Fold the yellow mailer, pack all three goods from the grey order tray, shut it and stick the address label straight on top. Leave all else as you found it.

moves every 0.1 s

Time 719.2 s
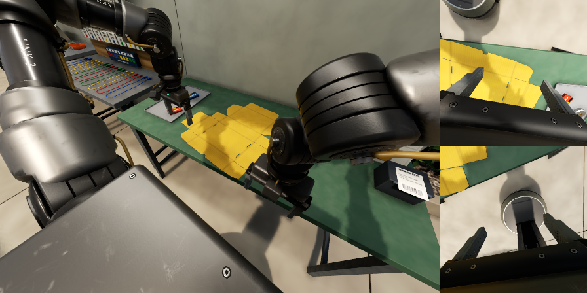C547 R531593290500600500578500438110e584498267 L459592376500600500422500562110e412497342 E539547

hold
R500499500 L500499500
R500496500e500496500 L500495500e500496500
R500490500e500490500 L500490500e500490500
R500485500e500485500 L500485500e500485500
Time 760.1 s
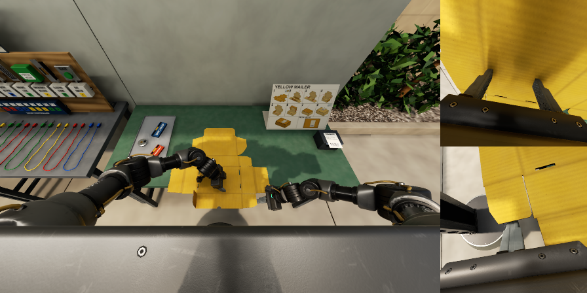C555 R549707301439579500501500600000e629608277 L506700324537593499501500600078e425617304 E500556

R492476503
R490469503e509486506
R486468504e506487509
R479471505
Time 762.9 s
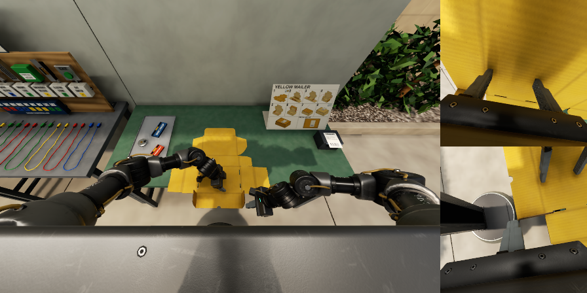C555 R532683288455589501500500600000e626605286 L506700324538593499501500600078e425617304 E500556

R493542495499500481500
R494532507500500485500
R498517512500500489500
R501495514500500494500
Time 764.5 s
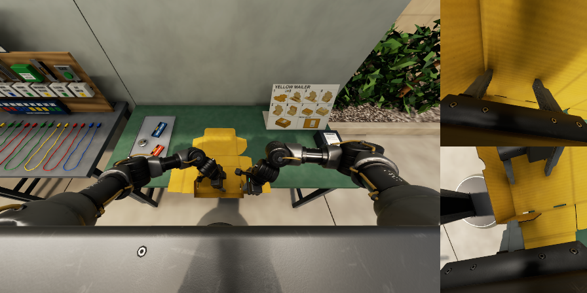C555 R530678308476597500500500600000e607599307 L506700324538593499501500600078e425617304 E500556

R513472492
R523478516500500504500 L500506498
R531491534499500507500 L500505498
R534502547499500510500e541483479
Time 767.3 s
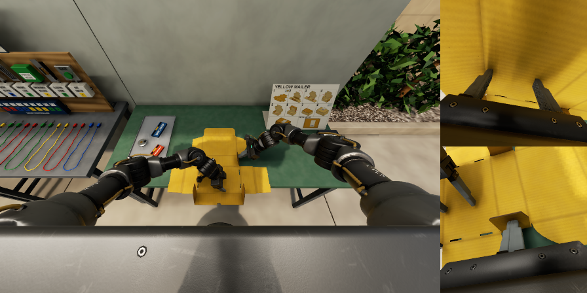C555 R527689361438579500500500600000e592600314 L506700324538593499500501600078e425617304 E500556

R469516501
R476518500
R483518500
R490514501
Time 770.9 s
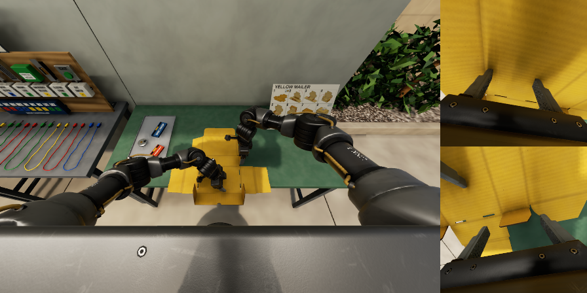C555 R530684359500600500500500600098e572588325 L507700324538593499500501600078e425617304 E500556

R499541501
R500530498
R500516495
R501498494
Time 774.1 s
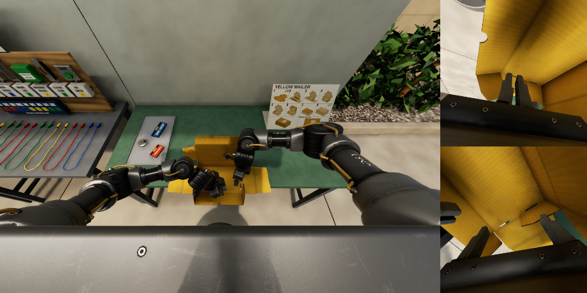C555 R525684329501600505534495594098e581593321 L506683309547587515473498596001e410621295 E500556

L498496444503483491500
L498496447503484492500
L500502452503485492500e482527422
L502509459503485493500e494527413
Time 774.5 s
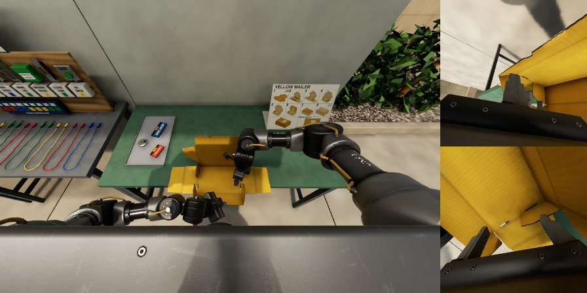C555 R525684329501600505534495594098e581593321 L506682290552581528454499589000e401631271 E500556

L504520468503485493500e508525410
L509535482504484493500e522520426
L514545498504484494500
L516542515503489496500
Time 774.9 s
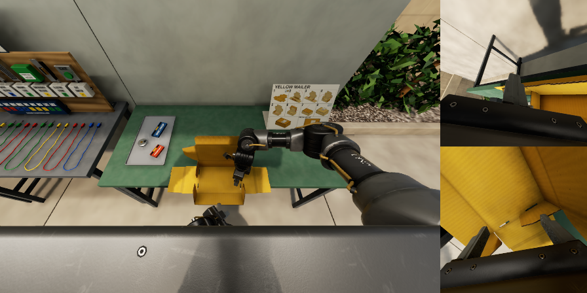C555 R525684329501600505534495594099e581593321 L510695284552575541438500578000e407639244 E500556

L514530524
L509517527
L504505524
L501491520
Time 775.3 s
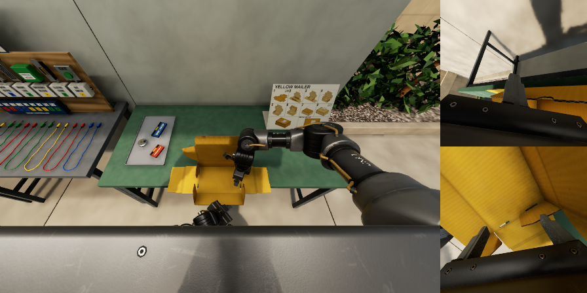C555 R525684329501600505534495594098e581593321 L513700293552574543436500577000e414640247 E500556

L500483515
L499479517
L500479519
L500481520
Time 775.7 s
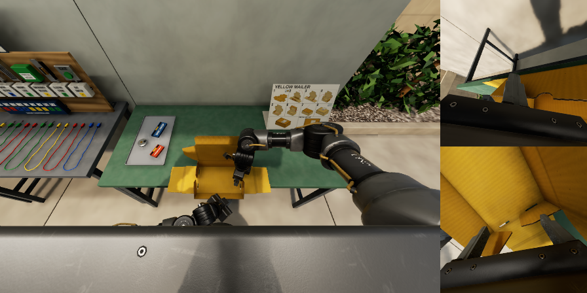C555 R525684329501600505534495594098e581593321 L513693299551574543436500577000e413640251 E500556

L501483520
L500487520
R500507497494498501500 L501489519
R502504496488493501500e497493504 L501493517e500497514
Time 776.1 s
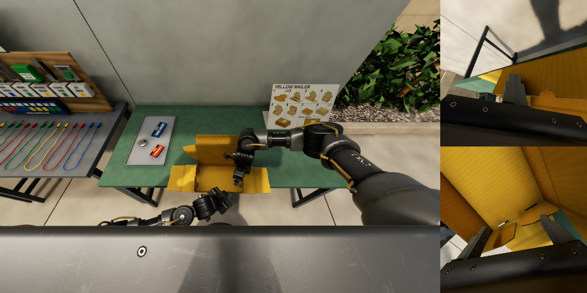C555 R525684329501600504534496594099e581593321 L513688305551575542436500577000e412639255 E500556

R504501495482487502500e494485509 L501495514
R506502495482483502500e495485508 L501498509
R508503496487481503500
R509506496492478503500
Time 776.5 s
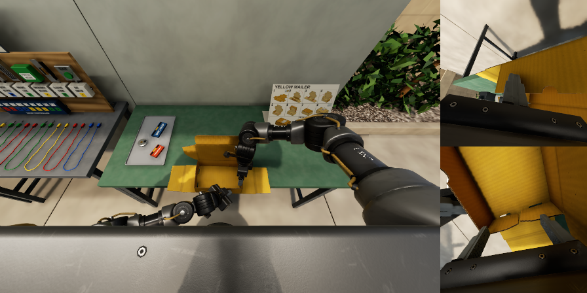C555 R528682329500599489513510599098e580587324 L513688308551575542436500577000e412638258 E500556

R508508497496479503500
R505510497501485502500
R501511497505493501500
R499511497505498500500
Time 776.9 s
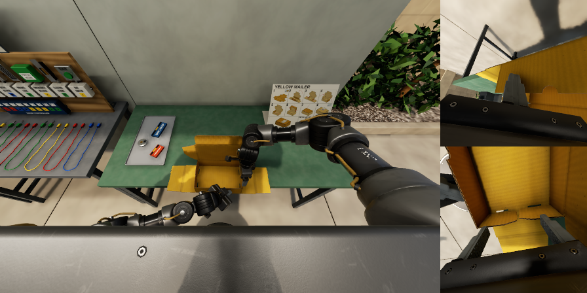C555 R530683328500600497497503600098e583586324 L513688308551575542436500577000e412638258 E500556

R498510497503499500500
hold
hold
hold
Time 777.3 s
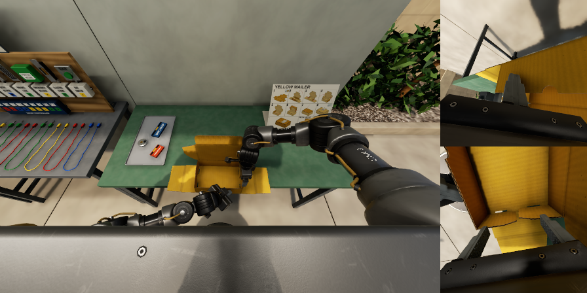C555 R530683328500600498497502600098e584587324 L513688308551575542436500577000e412638258 E500556

R499508497 L488490491
R499507497 L475481481502502500500
L458481480508510504500
R499507498 L450488489515520507500
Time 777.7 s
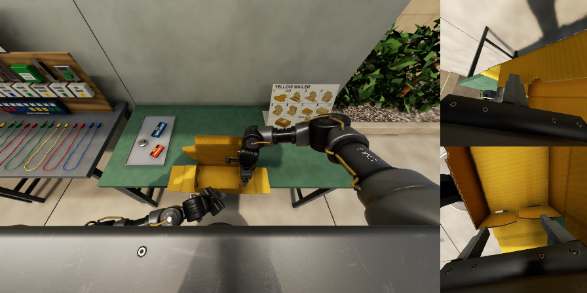C555 R530683328500600498497502600099e584587324 L503682302552573543442494581000e403636255 E500556

L444493497520527510500
L443495500521529511500
L443495500522530511500
L443497500522530511500
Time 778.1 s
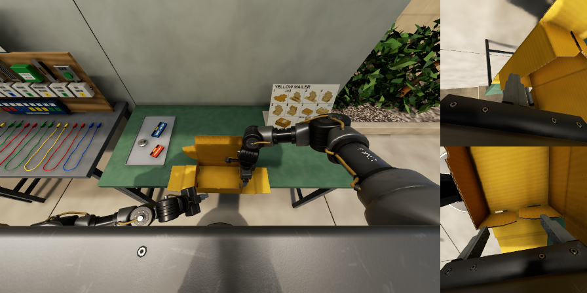C555 R530683328500600498497502600098e584587323 L481679302559569542479463590000e380623257 E500556

L444501504522530511500e452457506
L445507509522529511500
L447513514521529511500
L449516516521529511500
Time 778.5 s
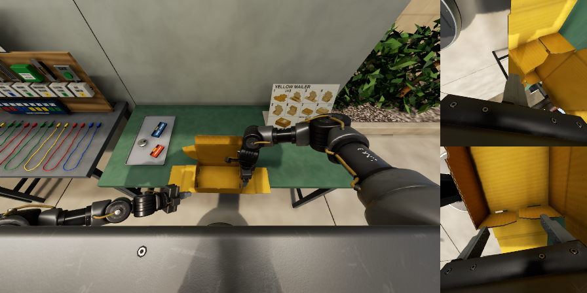C555 R530683328500600498497502600099e584587324 L461682305564567538519439577000e364608258 E500556

L450518518521529511500
L449519519522529511500
L449520519522529511500
L449520518522530511500
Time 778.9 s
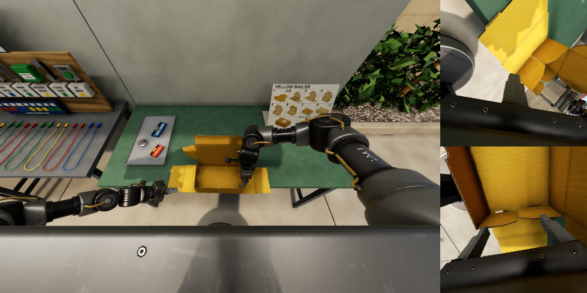C555 R530683328500600498497502600099e584587324 L442689312568566532552426543000e359600261 E500556

L450519518521529511500
L452521518520528511500
L464528515516522509500
L480535512511515506500
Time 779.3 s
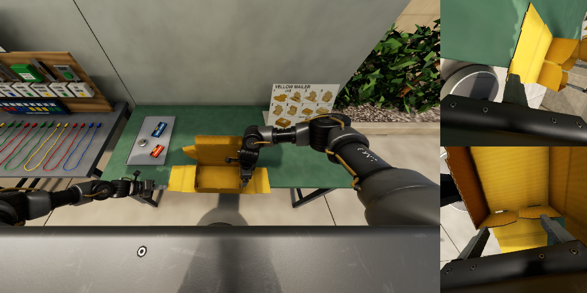C555 R530683328500600498497502600099e584587324 L426698318569568525569428504000e359598267 E500556

L497533507506508503500
L507523504
L513509502
L518495502
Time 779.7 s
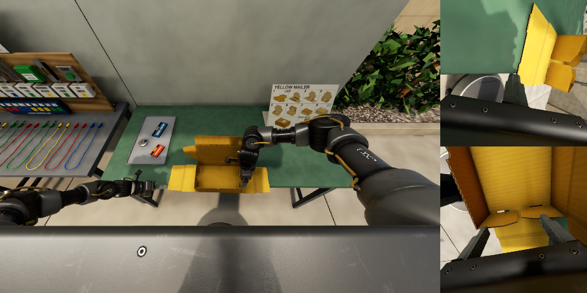C555 R530683329500600498496502600098e583587325 L425701320569567526570429497000e362602271 E500556

L526476502496500496500e492488503
L531456503498500490500
R501508499 L535450501499500485500
L534457497499500483515
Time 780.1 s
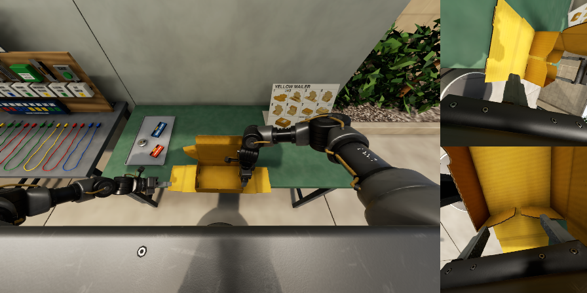C555 R529682328500600497496503600098e583586324 L436687319577559524561421498000e359596269 E500556

L536472499499500482500
L537486500499500483537
L537497500499500484500
R501507500501500500500 L533501500500500486540
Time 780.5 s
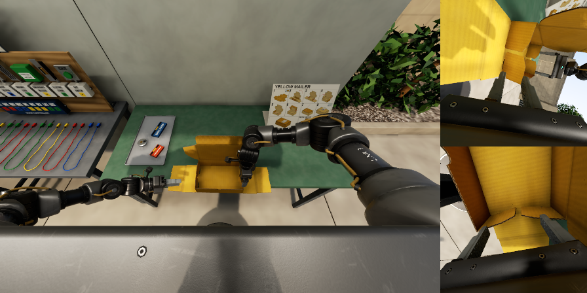C555 R530683327500600497496503600098e584586323 L450682318588541523543410499038e363601268 E500556

L532502499500500489528
L532500500500500492537
L539500500498504495500
L544500500497508498507
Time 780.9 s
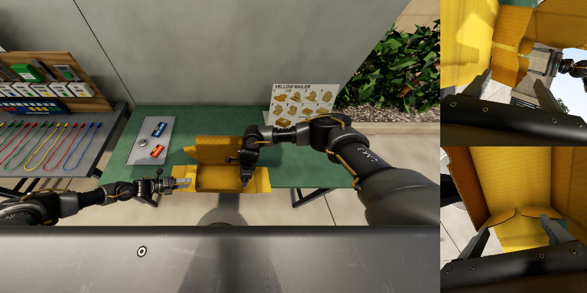C555 R530683328500600497497503600098e584586324 L464682318592532520533406499082e370609270 E500556

L538504501496510512500
L525509500496509526489
L512512500496508535500
L506514499496507535489
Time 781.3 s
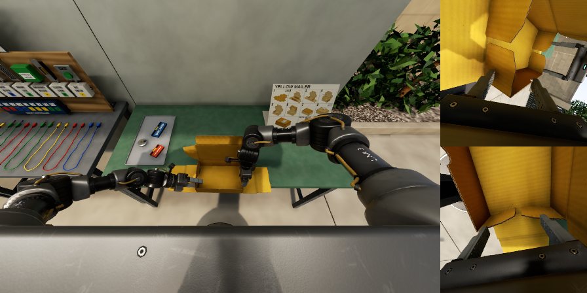C555 R530683328500600497496503600098e584586324 L473685318579561508561421499064e374607282 E500556

L502516501496506534500e523486543
L501517501495505535487
L499517501495503540500
L498516500497502544491
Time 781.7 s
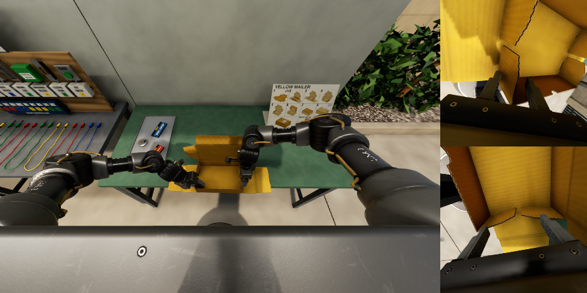C555 R530683328500600497496503600098e584587324 L473691317543590500590457498040e386603299 E500556

L496516501499501542500
L496516502500501536500
L497512502500500525500
L499507501500500514488
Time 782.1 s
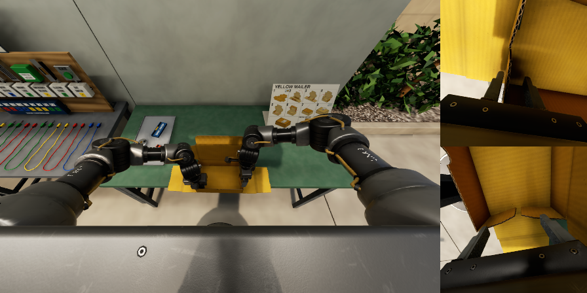C555 R529683328499600497496503600098e583587323 L471696318503600500600497497031e411602313 E500556

L496503500500499506500
L494502500500500502488
L492500500
L493500500500500500486
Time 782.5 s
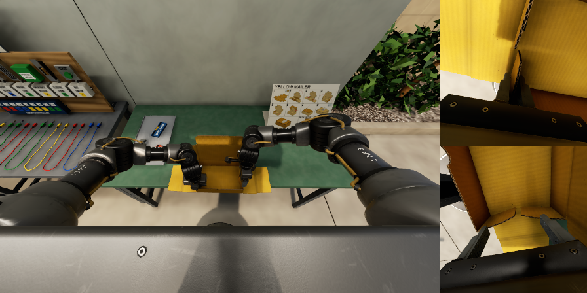C555 R530683328500600497496503600098e584587324 L470697318500600500600500497007e414602314 E500556

L494499501
L497499501
hold
hold
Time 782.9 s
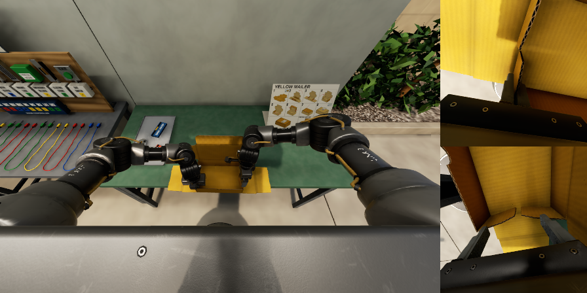C555 R529683328499600497497503600098e584587324 L468696318500600501600500498002e413602313 E500556

hold
L500500500499501500524
L502500500
L503500500
L503498500
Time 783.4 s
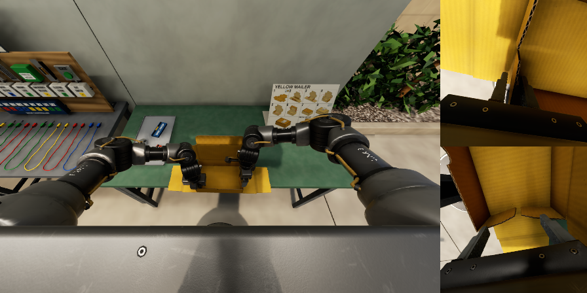C555 R530683328500600497497503600098e584587324 L469696318500600500600500497026e414602314 E500556

L501488501500500500500
L500476501e497485509
L500464501e497472517
L498458500e498460523
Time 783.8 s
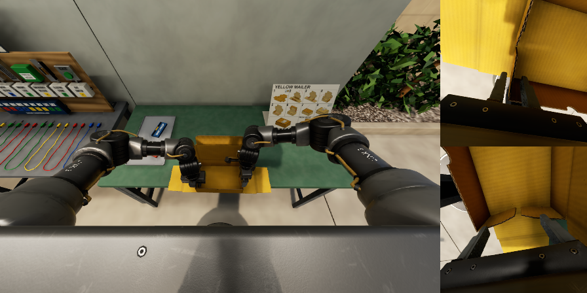C555 R530683328500600497497503600098e584587324 L469687318500600500600500497026e413597317 E500556

L484458501500500500500e487452522
L469466501500500498500e466459509
L454482500502498490500
L447498499504497482474
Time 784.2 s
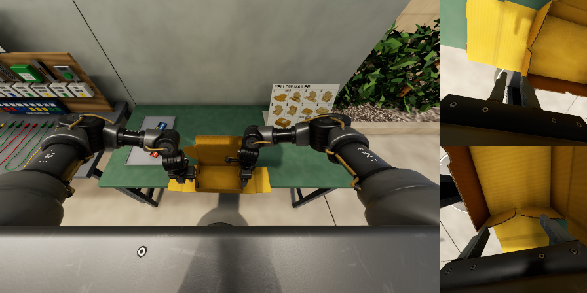C555 R529683327499600497497503600098e583587323 L457675318507600502600493499026e400583320 E500556

L442508499505496477500
L442512501507497475500
L449520503508497474500
L453531504509496474500
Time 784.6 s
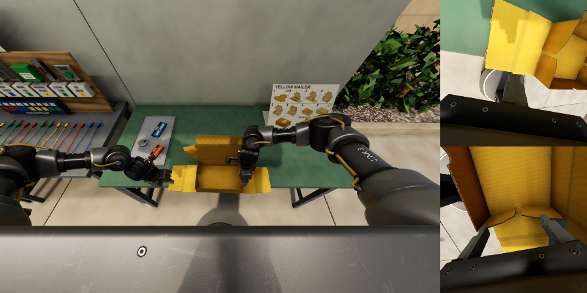C555 R530683328500600497496503600098e584587324 L438681318538592511592462501000e366583293 E500556

L457539504509496474500
L460543504509496475500
L473546504508497477500
L488548502507497480500
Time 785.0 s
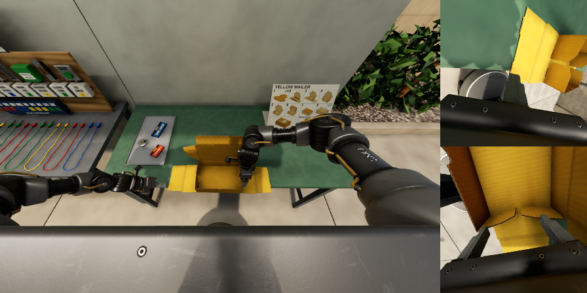C555 R530683328500600497496503600098e584587324 L425697319563575521576435500000e359591276 E500556

L503541501505498487500
L510530499e520528501
R501501501500500500500 L502503502500500500510
L501501502500500499505
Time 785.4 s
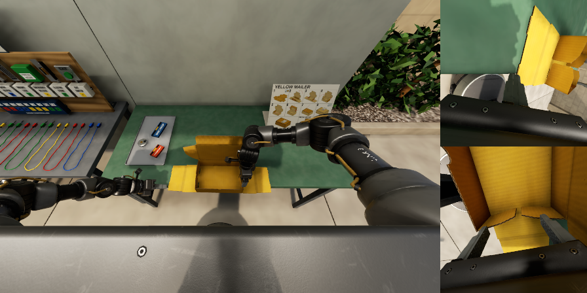C555 R530682328500600497496503600098e584587324 L425700319567571523573431499000e361596274 E500556

R500501501
hold
hold
R499502502500500500496 L498501495
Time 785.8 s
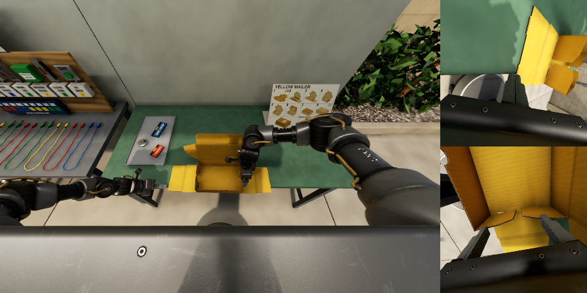C555 R530682328500600497496503600098e584586324 L425700319567570523572431499000e361596274 E500556

R500503503501500500492 L497501489
L500510489501500499500
R500503503501500500495 L505518495502499497500
R500503503501500500500 L509521499
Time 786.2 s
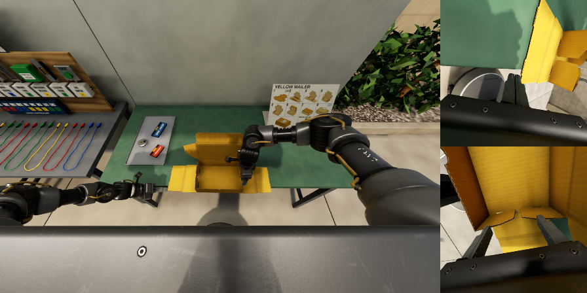C555 R530682328500600498496502600086e584586324 L426704316569569524571429498000e362598272 E500556

R499503504 L510516501
R500503503501500500500 L507509501
L503504501
hold
hold
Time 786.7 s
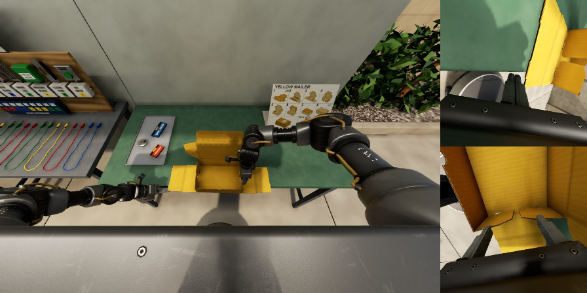C555 R530682329500600500496500600086e584586324 L428707316569568525571429499000e365602273 E500556

hold
hold
L499501501
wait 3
R500503501500500500495
